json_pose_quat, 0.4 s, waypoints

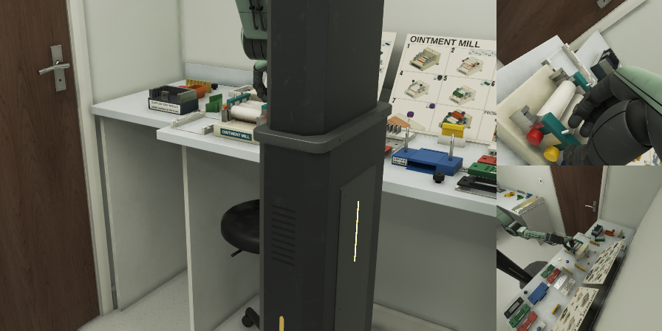R 357 -596 121, 5 -25 -97, 100 7 3, 22, tips 19 37 149, 31 78 150, 8 77 150, -14 51 68. Base. Camera -538 823 533, 53 -77 -35, -82 -57 -1
{"arm": {"position": [0.357, -0.596, 0.121], "rotation": [0.104, 0.677, 0.724, -0.077], "gripper": 0.022, "thumb": [0.019, 0.037, 0.149], "index": [0.031, 0.078, 0.150], "middle": [0.008, 0.077, 0.150], "ring": [-0.014, 0.051, 0.068]}, "base": [0.000, 0.000, 0.000]}

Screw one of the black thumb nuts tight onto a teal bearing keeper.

{"arm": {"position": [0.273, -0.579, 0.151], "rotation": [0.123, 0.765, 0.630, -0.056], "gripper": 0.034, "thumb": [0.019, 0.030, 0.149], "index": [0.031, 0.083, 0.150], "middle": [0.008, 0.083, 0.149], "ring": [-0.014, 0.049, 0.079]}}
